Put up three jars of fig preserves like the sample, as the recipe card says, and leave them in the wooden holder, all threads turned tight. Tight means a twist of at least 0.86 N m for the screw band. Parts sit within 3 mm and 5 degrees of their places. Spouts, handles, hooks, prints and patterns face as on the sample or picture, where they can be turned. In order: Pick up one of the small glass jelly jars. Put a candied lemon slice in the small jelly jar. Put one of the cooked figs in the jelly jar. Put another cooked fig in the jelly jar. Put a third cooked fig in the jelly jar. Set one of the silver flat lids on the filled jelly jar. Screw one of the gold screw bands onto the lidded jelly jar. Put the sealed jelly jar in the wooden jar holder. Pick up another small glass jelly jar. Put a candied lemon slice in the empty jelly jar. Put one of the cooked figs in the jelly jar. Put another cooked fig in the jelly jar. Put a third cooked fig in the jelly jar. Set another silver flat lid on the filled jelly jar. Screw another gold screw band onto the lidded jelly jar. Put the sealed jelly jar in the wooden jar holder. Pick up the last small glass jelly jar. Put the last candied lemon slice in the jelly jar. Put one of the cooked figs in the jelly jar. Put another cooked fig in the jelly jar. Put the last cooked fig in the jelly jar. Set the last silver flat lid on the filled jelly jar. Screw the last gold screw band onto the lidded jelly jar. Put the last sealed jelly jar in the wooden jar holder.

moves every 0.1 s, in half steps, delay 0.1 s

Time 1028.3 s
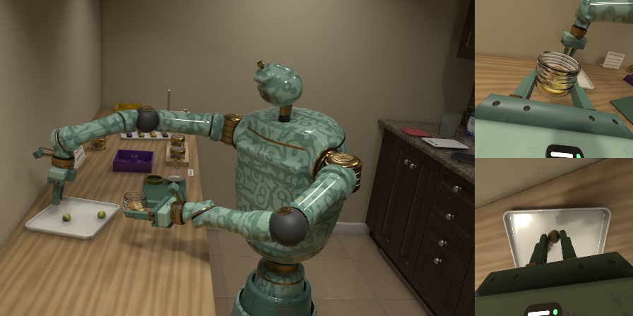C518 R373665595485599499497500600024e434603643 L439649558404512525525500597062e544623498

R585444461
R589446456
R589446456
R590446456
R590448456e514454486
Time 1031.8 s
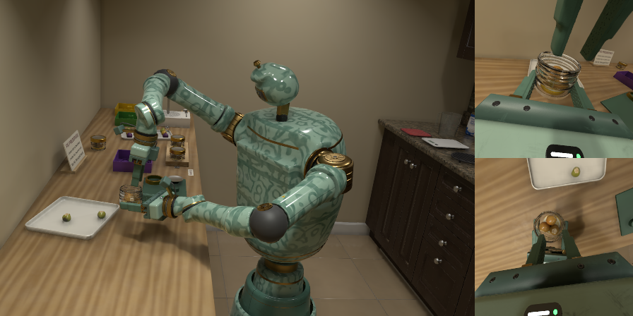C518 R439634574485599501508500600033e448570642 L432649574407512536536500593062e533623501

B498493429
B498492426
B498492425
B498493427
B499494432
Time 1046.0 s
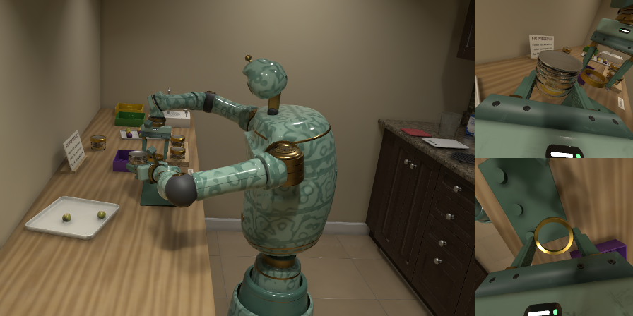C518 R436650681500599485400500500071e484603743 L424649650435512575576500565062e476623540

R482430430500478500500
R479442419500478500500
R477456411500478500500
R474466410498478501500
R477482419498482501500
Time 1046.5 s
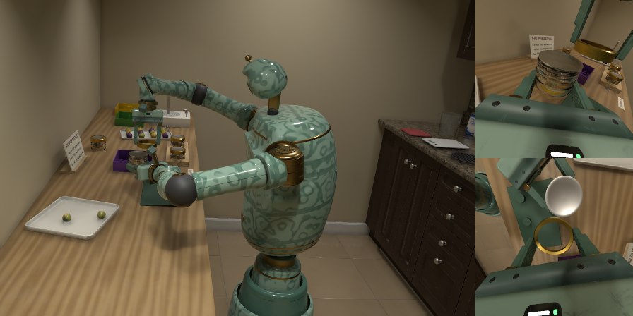C518 R431632662504599486402501478071e472593725 L424649650435512575576500565062e476623540

R482492432499486502500
R492498461
hold
R501500502500500500500
hold
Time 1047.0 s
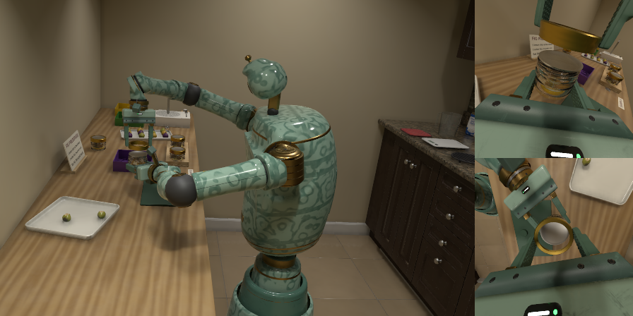C518 R427630648504599486405500468071e466591712 L424649650435512575576500565062e476623540

hold
R500514500
R501528502
R501530502
R502522499
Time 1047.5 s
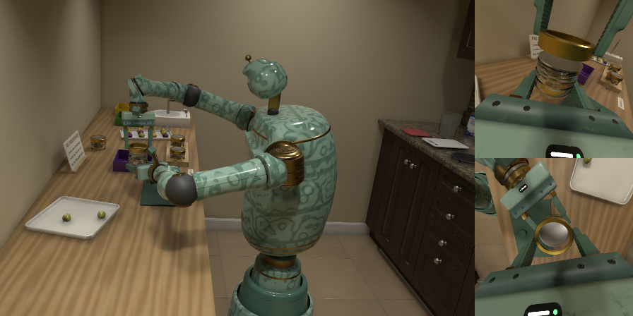C518 R426633648505599486405500468071e465593712 L424649650435512575576500565062e476623540

R504512499
R502502499
hold
hold
R502504499
R502510499500504500500
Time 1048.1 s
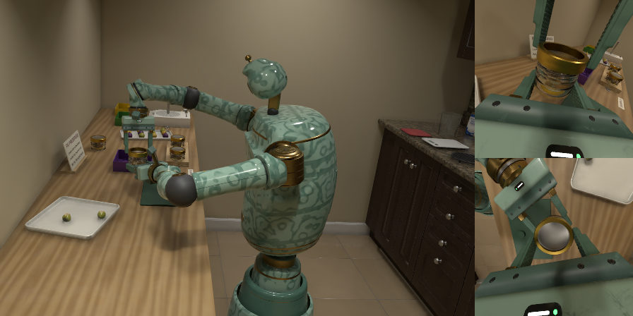C518 R426636648505599486405500468071e465595713 L424649650435512575576500565062e476623540

R502508499500522500500
R502502499500542500500
R502500499500558500500
R502498501500568500500
R502498501500574500500
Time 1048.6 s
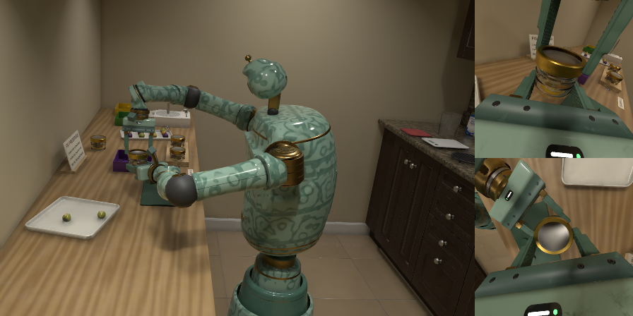C518 R426638648500599485400500496071e466594715 L424649649436512576576500565062e476623540

R502498499500574500500e509468504
R502500499500572500500
R502498499500572500500
R502498499500574500500
R502498499500574500500
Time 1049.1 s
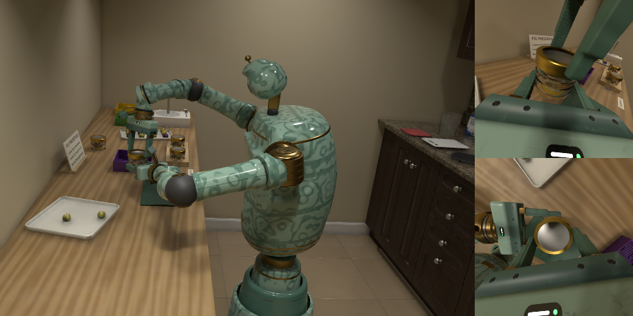C518 R427638648491599488421500561071e469587716 L424649650436512576576500565062e476623540

R502498499500574500500
R500498500500574500500
R500498500501574502500
R500496500501574502500
R502496499500574500500
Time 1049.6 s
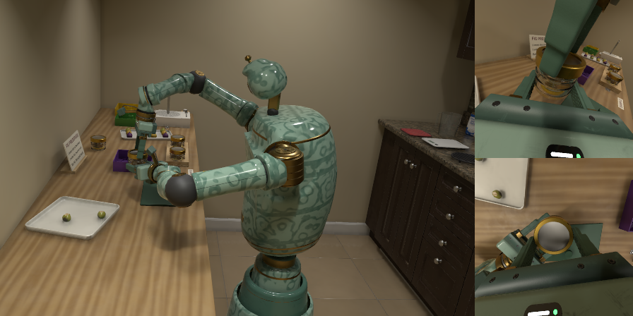C518 R427638648486599497478500598071e470578712 L424649650436512576576500565062e476623540

R502496499500572500500
R500496500501574502500
R500496500501574502500
R501496502501574502500
R501496502500572500500e501486473
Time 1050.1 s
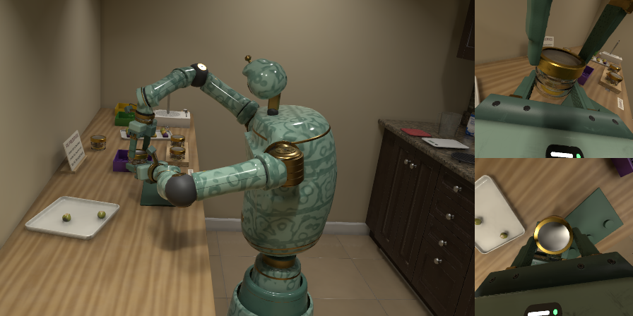C518 R427638647487599507546500589071e472570703 L424649650436512576576500565062e476623540

R501496502500564500500
R500496500501552502517
R502496499502530501500
hold
R502500501
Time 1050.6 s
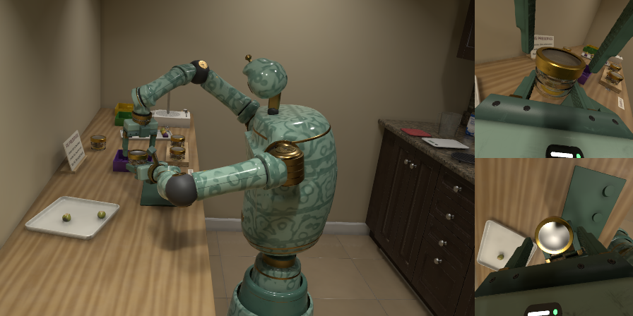C518 R427638648492599513584500554088e473566697 L424649650435512575576500565062e476623540

R502500501498500499500
R502502499493500496500
R502502499487500491500
R501502502483500490500
R501502502483494490500e488532532
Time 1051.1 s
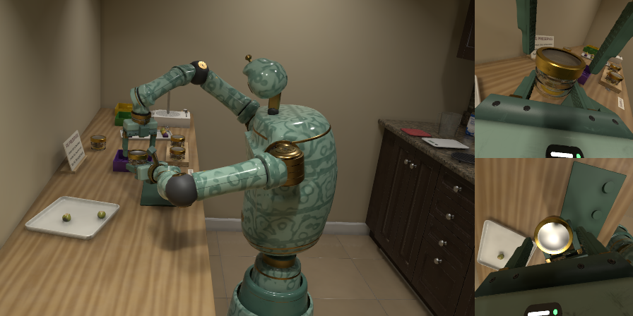C518 R427638648495600508585500553088e472568699 L424649649435512575576500565062e476623540

R502502499490468492500e485540529
R502502499497440497500
R502500499500416500500
R502498499500402500500
R502498499500396500500
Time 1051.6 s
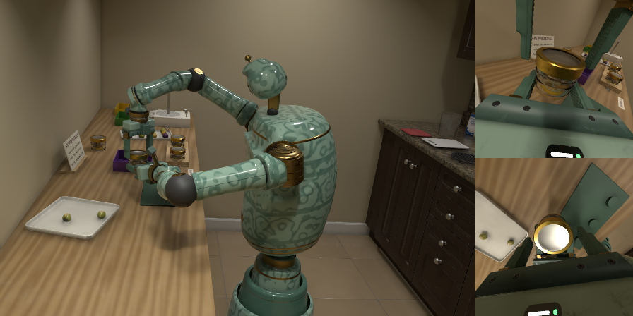C518 R427639648500600500556500583088e469576706 L424649650435512575576500565062e476623540

R500500500502394499500
R500500500502394499500
R502500499500396500500
R502500501500394500500
R502498501500396500500
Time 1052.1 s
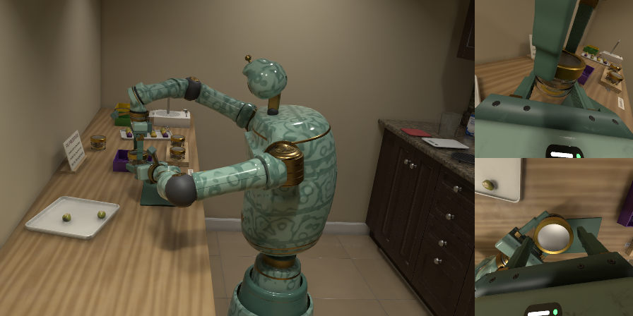C518 R427638648500600500461500592088e466586708 L424649650435512575576500565062e476623540

R502498499500396500500
R501500498500396500500
R502500499502394499500
R502500499502396499500
R502500499500396500500
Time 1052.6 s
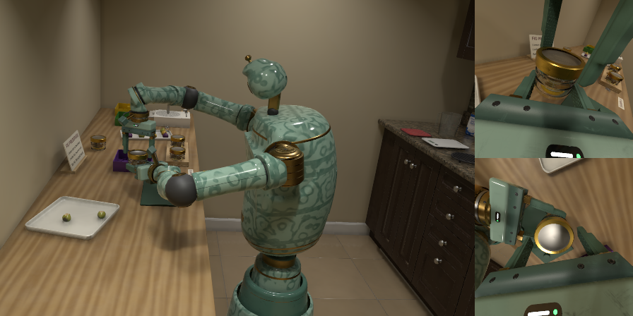C518 R427638648500600500402500517088e464595708 L424649650435512575576500565062e476623540

R502500499500394500500
R502498499500394500500
R502498499500402500500
R502500499500440500500
R502500499500480500500
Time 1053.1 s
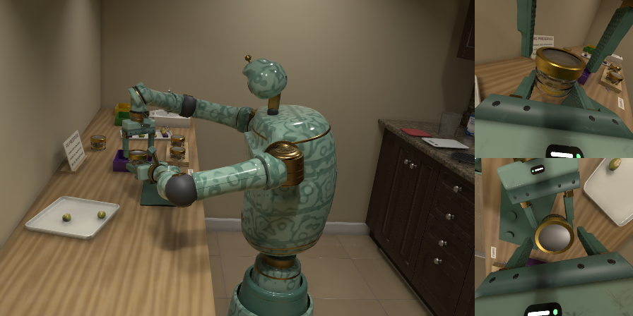C518 R427638648500600500430500428088e462604707 L424649650435512575576500565062e476623540

hold
R502498499500500500500
hold
R501498502500494500500
R501500502500456500500
R502500499500418500500e499512496
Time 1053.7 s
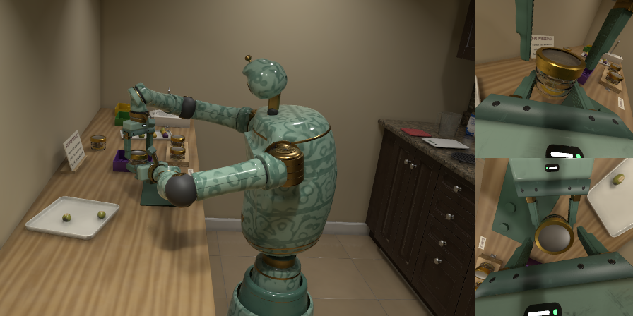C518 R427638648500600500439500421088e462605707 L424649650435512575576500565062e476623540

R502500499500412500500e499502498
R502498499500426500500
R502498499500458500500
R502498499500484500500
hold
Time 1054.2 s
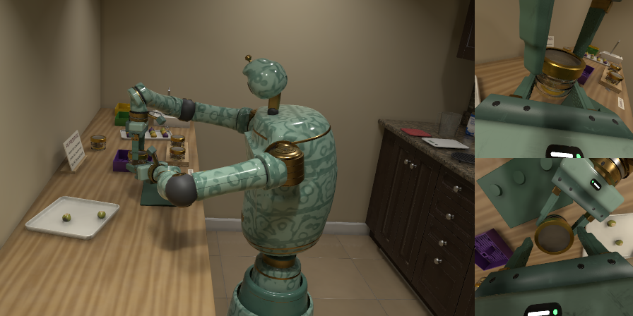C518 R427638648500600500499500400088e462607706 L424649650435512575576500565062e476623540

hold
R502500499500502500460
R500500500500502500460
R502498499500500500460
R502498499501500502490
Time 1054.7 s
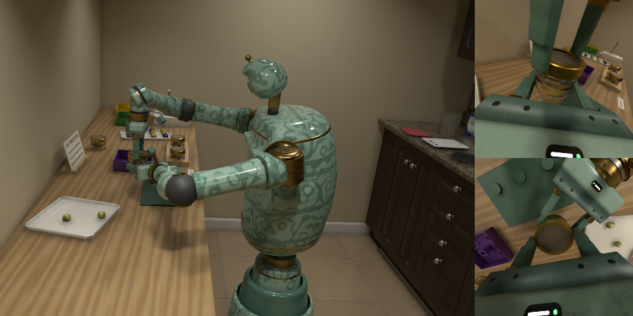C518 R427639648500600500500500400071e462607706 L424649650435512575576500565062e476623540

R502498499501504502490
R500500500500530500490
R500498500500560500500
R501498502500582500500
R502498501501594502500
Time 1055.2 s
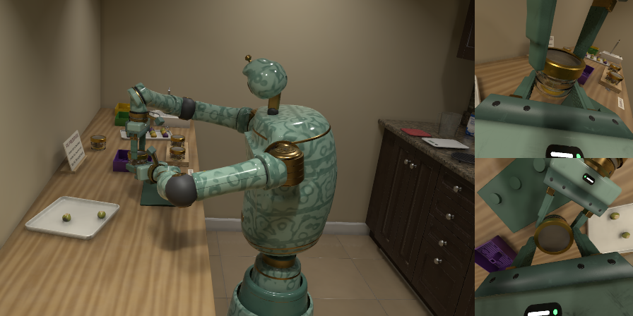C518 R426639648500600500478500402071e462605707 L424649650436512576576500565062e476623540

R502498501501598502500
R502498499500600500500
R500498500500602500500
R501496502502602499500
R502496501502600499500
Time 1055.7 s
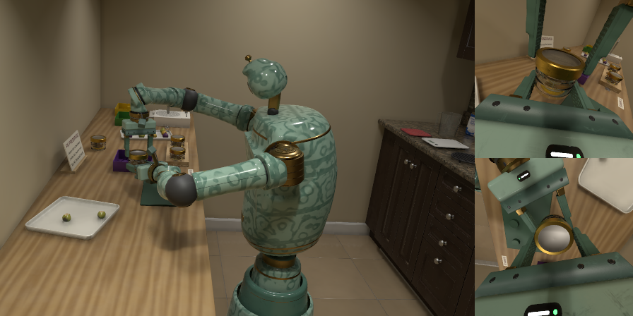C518 R427639647500600499409500459071e464595708 L424649650436512576576500565062e476623540

R502496501500600500500e506474500
R502496501500600500500
R502496501500600500500
R502496501502600499500
R502496499502600499500
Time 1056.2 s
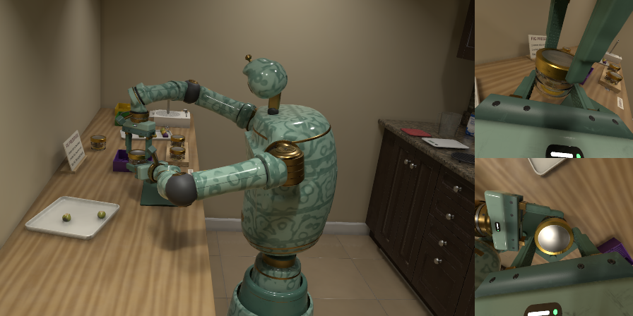C518 R426639648499600499414500551071e466587708 L424649650436512576576500565062e476623540

R502496499500602500500
R502496501500598500500
R502494501500588500500
R502494501500574500500
R504494499500550500500
